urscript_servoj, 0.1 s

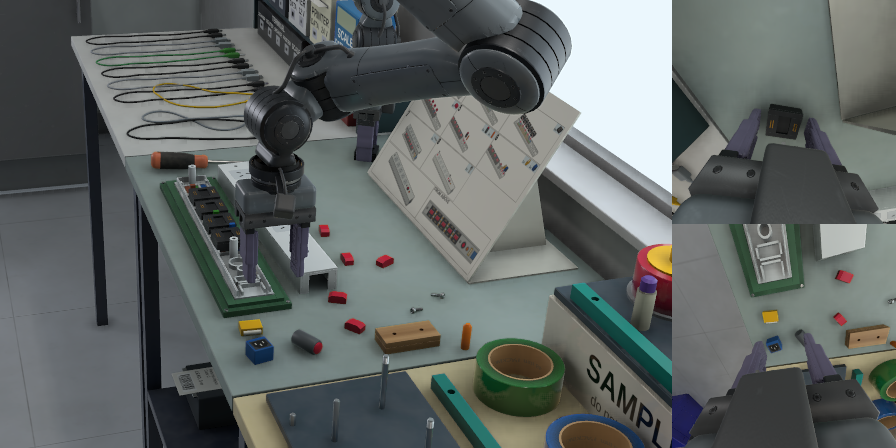R joints 53 26 -127 125 -62 -57 95, 99 -140 107, 0 0 -100, 100 0 0, 55. L joints 50 44 -90 56 -51 -7 70, 458 418 19, -1 0 -100, -49 -87 0, 64. Torso joints 637. Base. Camera -280 -1317 786, 33 83 -44, 94 -34 5
servoj([0.9321, 0.4611, -2.2131, 2.1856, -1.0760, -0.9874, 1.6576]) # right
rq_move(106) # right
servoj([0.8739, 0.7595, -1.5756, 0.9698, -0.8863, -0.1299, 1.2189]) # left
rq_move(82) # left
set_torso([0.637])
set_base([0.000, 0.000, 0.0000])

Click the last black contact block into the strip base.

servoj([0.9321, 0.4612, -2.2131, 2.1854, -1.0752, -0.9873, 1.6567]) # right
servoj([0.8726, 0.7564, -1.5760, 0.9637, -0.8831, -0.1286, 1.2166]) # left
set_base([0.000, 0.000, 0.0002])
